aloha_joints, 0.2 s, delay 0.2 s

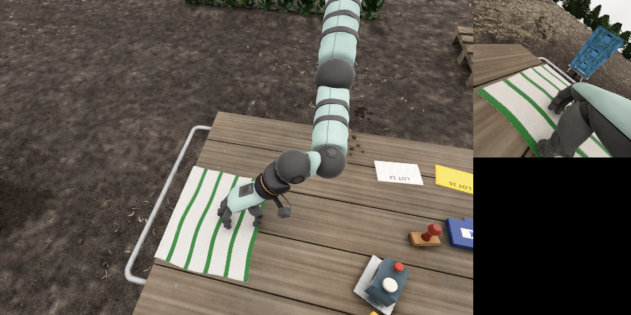R joints -2 57 31 70 -52 12, 669 -157 896, 10 2 -99, 21 -98 0, 56, tips 15 12 124, 24 82 126, 5 83 125, -14 83 122, -36 83 110. Torso joints 272. Camera 1002 -68 1606, -60 -17 -78, -24 97 -3
[-0.031, 0.998, 0.547, 1.224, -0.912, 0.210, 0.58, 0.015, 0.012, 0.124, 0.024, 0.082, 0.126, 0.005, 0.083, 0.125, -0.014, 0.083, 0.122, -0.036, 0.083, 0.110, 0.272]

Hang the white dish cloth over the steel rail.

[-0.029, 0.994, 0.535, 1.201, -0.908, 0.236, 0.58, 0.015, 0.012, 0.124, 0.024, 0.082, 0.126, 0.005, 0.083, 0.125, -0.014, 0.083, 0.122, -0.035, 0.083, 0.110, 0.272]
